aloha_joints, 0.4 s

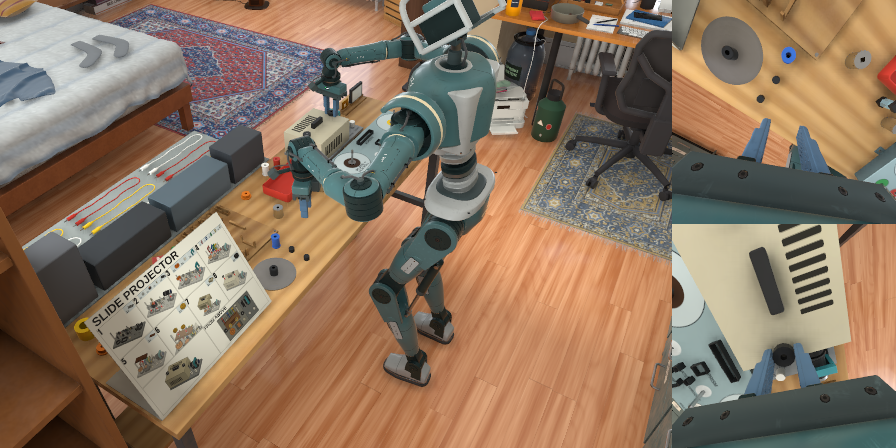R joints 76 30 -81 82 -102 90 -35, 524 -147 121, 0 1 -100, 100 -8 0, 28. L joints 89 101 -98 132 85 -84 -126, 274 396 151, -1 -1 -100, 38 -92 0, 37. Torso joints 441. Base. Camera -457 1410 1201, 39 -63 -67, -85 -52 -1
[1.551, 1.757, -1.702, 2.306, 1.481, -1.459, -2.194, 0.34, 1.333, 0.528, -1.422, 1.431, -1.772, 1.566, -0.604, 0.25, 0.441, 0.000, 0.000, 0.000]

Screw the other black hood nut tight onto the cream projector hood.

[1.551, 1.756, -1.703, 2.304, 1.481, -1.459, -2.194, 0.34, 1.301, 0.522, -1.372, 1.428, -1.808, 1.594, 0.244, 0.23, 0.441, 0.000, 0.000, 0.000]
